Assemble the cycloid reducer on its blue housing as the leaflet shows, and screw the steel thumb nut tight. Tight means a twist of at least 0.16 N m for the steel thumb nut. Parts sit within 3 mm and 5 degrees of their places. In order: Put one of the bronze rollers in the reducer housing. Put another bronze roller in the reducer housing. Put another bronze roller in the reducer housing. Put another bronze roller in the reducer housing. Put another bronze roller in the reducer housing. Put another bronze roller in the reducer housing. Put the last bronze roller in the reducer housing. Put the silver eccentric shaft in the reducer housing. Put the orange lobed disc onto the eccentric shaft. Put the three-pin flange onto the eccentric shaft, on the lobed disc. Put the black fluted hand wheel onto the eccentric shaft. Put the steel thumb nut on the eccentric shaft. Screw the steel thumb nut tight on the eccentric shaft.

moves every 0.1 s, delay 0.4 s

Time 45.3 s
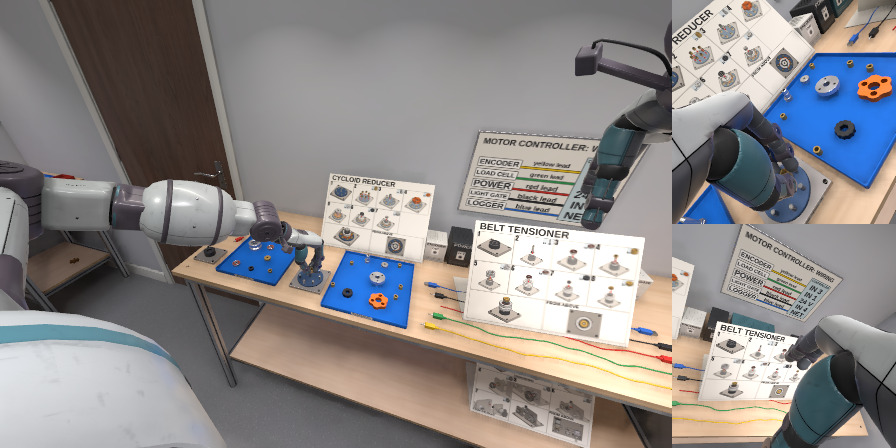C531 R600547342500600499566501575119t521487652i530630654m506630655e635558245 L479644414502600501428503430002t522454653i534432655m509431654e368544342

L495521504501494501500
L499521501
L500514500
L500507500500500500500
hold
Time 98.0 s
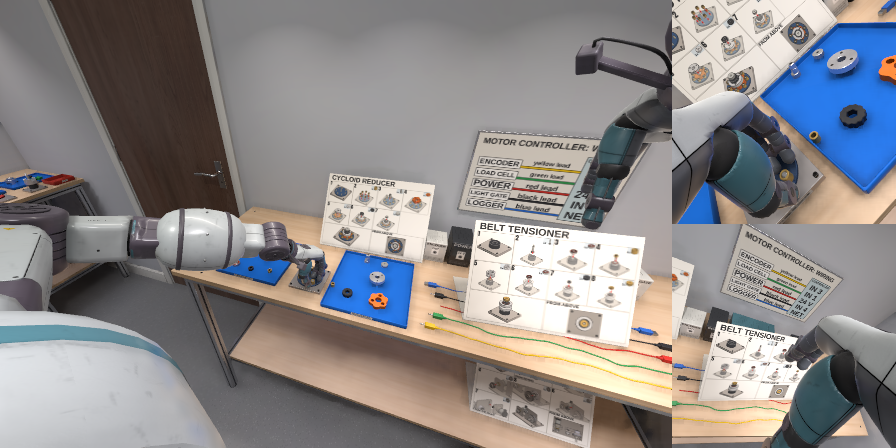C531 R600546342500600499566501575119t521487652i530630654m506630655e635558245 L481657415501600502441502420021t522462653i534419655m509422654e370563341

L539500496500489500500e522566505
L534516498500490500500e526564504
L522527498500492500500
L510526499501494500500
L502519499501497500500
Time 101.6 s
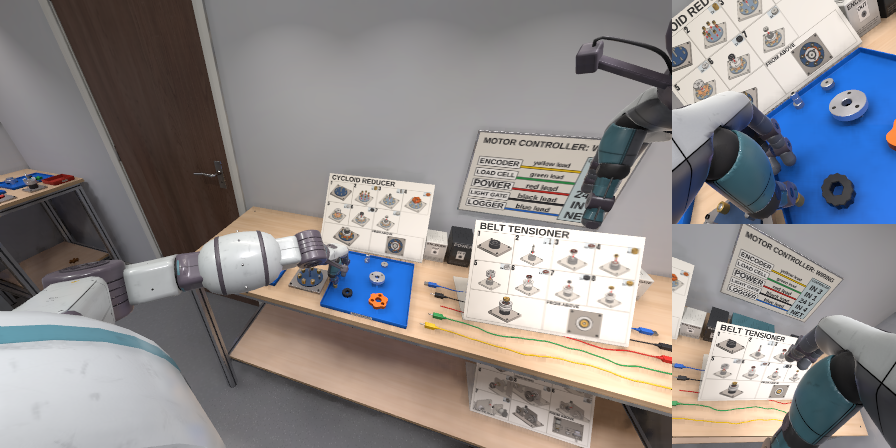C531 R600546342500600499566501575119t521487652i530630654m506630655e635558245 L503656419505599511458512410019t521461653i534423655m509422654e384594342

L500497499t503502500
L499496497499503500500
L496497493498507501500t500500499
L494498490496510502500t498499500
L494500489495510502500
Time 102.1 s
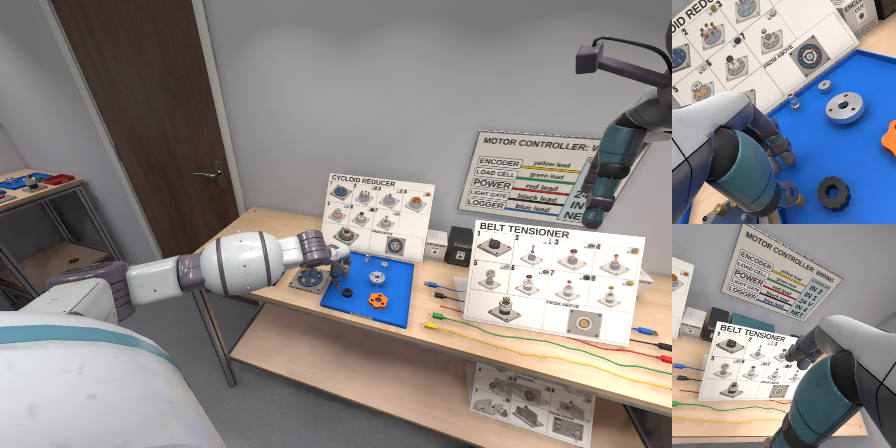C531 R600546342500600499566501575119t521487652i530630654m506630655e635558245 L504656418505599511458512410019t521462654i534423655m509422654e384595342

L495500491496509502500
L496501492497508502500
L498500494497505501500
L499500497498503501500
L499500499
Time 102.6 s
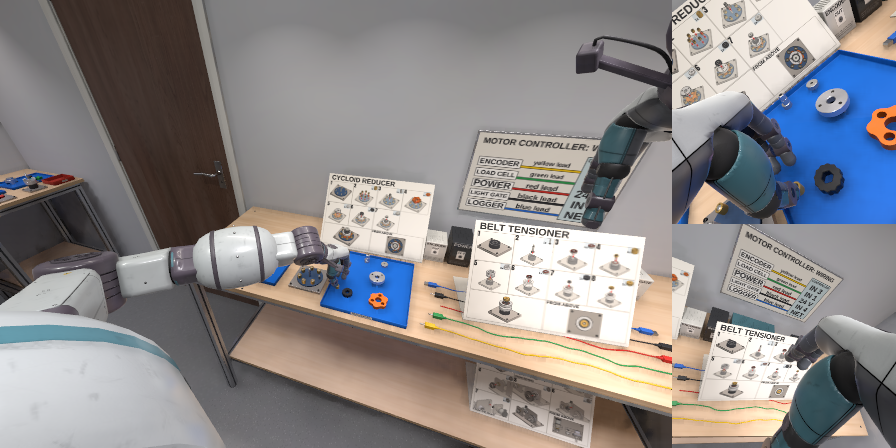C531 R600546342500600499566501575119t521487652i530630654m506630655e635558245 L502655414504600506448507415020t522462653i534423655m509422654e381589342

hold
hold
hold
L501501501
L502503502499500500500
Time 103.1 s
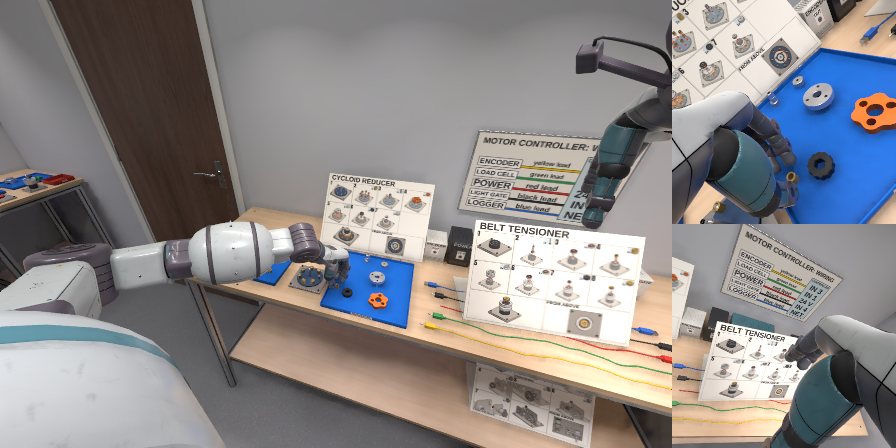C531 R600546342500600499566501575119t521487652i530630654m506630655e635558245 L501655411501600503441503419020t521462653i534423655m509422654e380585343

L502504502
L501505502
L501505500
L500506500
L500505500
L500505500
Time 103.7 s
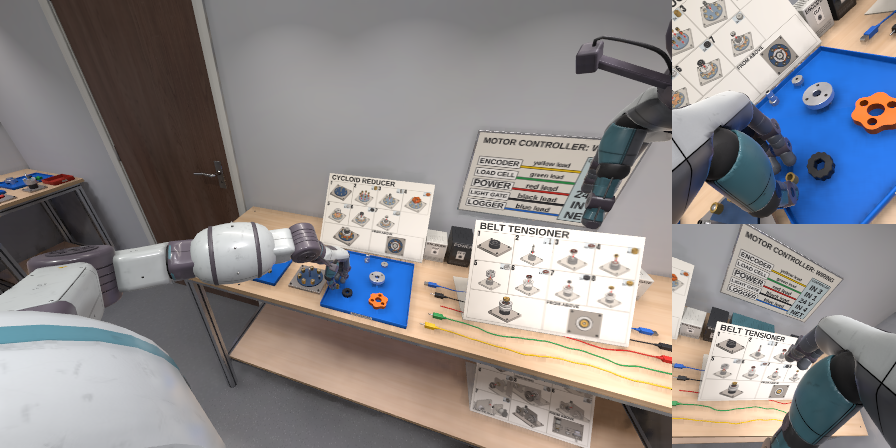C531 R600546342500600499566501575119t521487652i530630654m506630655e635558245 L501657412501600502441502419020t521462653i534423655m509422654e380586343

L500505500
L500505500
L500504500
hold
L500500500
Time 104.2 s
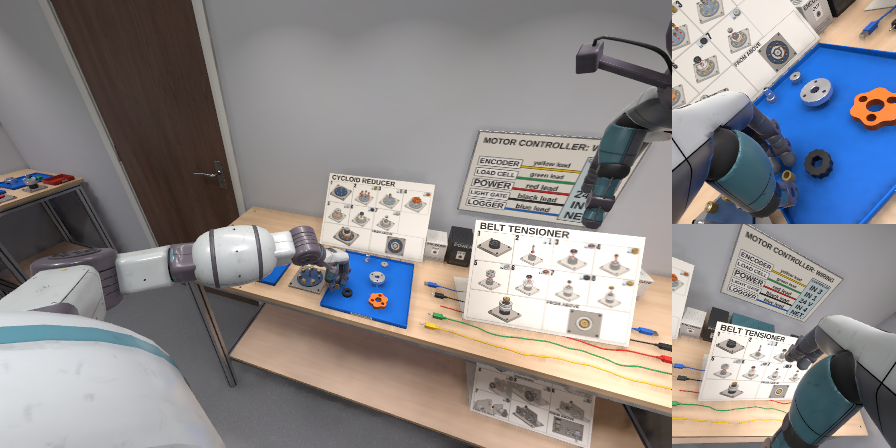C531 R600546342500600499566501575119t521487652i530630654m506630655e635558245 L502659412501600502441502419020t521462653i534423655m509422654e381588343

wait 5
Lt500499499i500501499
Lt500495500i500505500m500503500
Lt500495500i500505500m500505500
hold
Lt500495500i500506500m500505500
Lt500495500i500506500m500505500
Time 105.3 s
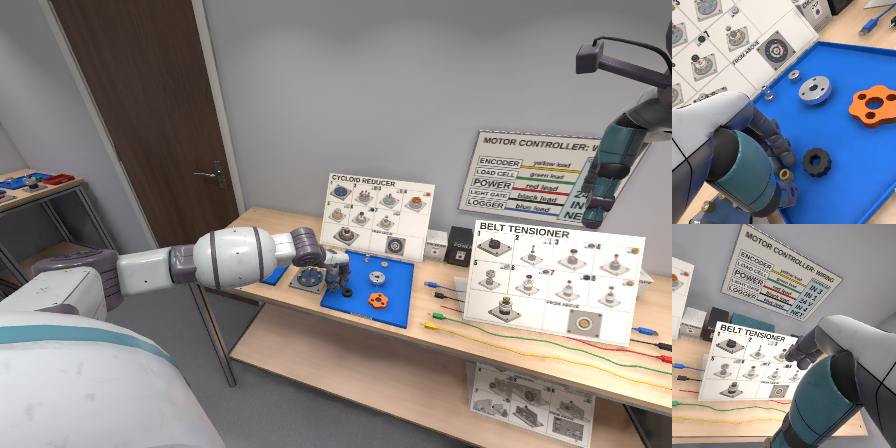C531 R600546342500600499566501575119t521487652i530630654m506630655e635558245 L502660412501600502441502419019t521462653i534423655m509422654e381589343

Lt500495500i500506500m500505500
Lt500499499i500502499m500500499
L499501500t500495498i499502499m500501499
L499502500t501491497i499503498m500502498
Lt501490497i499504498m500504498
